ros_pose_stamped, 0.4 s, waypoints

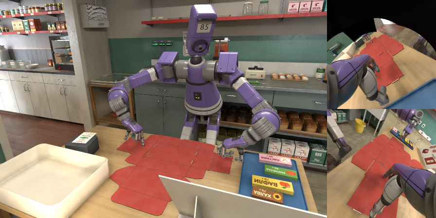R 503 -226 22, 0 -14 -99, 2 99 -14, 69, tips 15 -12 123, 16 101 125, 6 44 75, -10 41 66. L 508 270 23, 0 -9 -100, 2 100 -9, 29, tips 16 -17 107, 16 -77 107, 6 -44 74, -10 -41 66. Base. Camera 1382 333 580, -86 -37 -34, -39 92 -3
right_pose: {position: {x: 0.5031, y: -0.2262, z: 0.0218}, orientation: {x: 0.010, y: 0.997, z: -0.072, w: 0.002}}
right_gripper: {position: 0.0693}
right_thumb: {thumb_x: 0.0151, thumb_y: -0.0121, thumb_z: 0.1230}
right_index: {index_x: 0.0159, index_y: 0.1007, index_z: 0.1253}
right_middle: {middle_x: 0.0065, middle_y: 0.0436, middle_z: 0.0746}
right_ring: {ring_x: -0.0097, ring_y: 0.0406, ring_z: 0.0662}
left_pose: {position: {x: 0.5080, y: 0.2702, z: 0.0232}, orientation: {x: 0.009, y: 0.999, z: -0.043, w: 0.000}}
left_gripper: {position: 0.0289}
left_thumb: {thumb_x: 0.0159, thumb_y: -0.0165, thumb_z: 0.1071}
left_index: {index_x: 0.0160, index_y: -0.0774, index_z: 0.1072}
left_middle: {middle_x: 0.0063, middle_y: -0.0435, middle_z: 0.0742}
left_ring: {ring_x: -0.0098, ring_y: -0.0406, ring_z: 0.0658}
base: {forward: 0.0000, left: 0.0000, turn_left: 0.000}

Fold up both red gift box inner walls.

right_pose: {position: {x: 0.5024, y: -0.2351, z: 0.0363}, orientation: {x: 0.010, y: 0.996, z: -0.087, w: -0.001}}
right_gripper: {position: 0.0483}
right_thumb: {thumb_x: 0.0151, thumb_y: 0.0029, thumb_z: 0.1241}
right_index: {index_x: 0.0148, index_y: 0.0872, index_z: 0.1212}
right_middle: {middle_x: 0.0065, middle_y: 0.0436, middle_z: 0.0745}
right_ring: {ring_x: -0.0097, ring_y: 0.0406, ring_z: 0.0661}
left_pose: {position: {x: 0.5062, y: 0.2685, z: 0.0219}, orientation: {x: 0.009, y: 0.999, z: -0.042, w: 0.000}}
left_gripper: {position: 0.0294}
left_thumb: {thumb_x: 0.0158, thumb_y: -0.0160, thumb_z: 0.1074}
left_index: {index_x: 0.0158, index_y: -0.0775, index_z: 0.1072}
left_middle: {middle_x: 0.0063, middle_y: -0.0437, middle_z: 0.0747}
left_ring: {ring_x: -0.0096, ring_y: -0.0405, ring_z: 0.0664}
base: {forward: -0.0001, left: -0.0002, turn_left: 0.000}
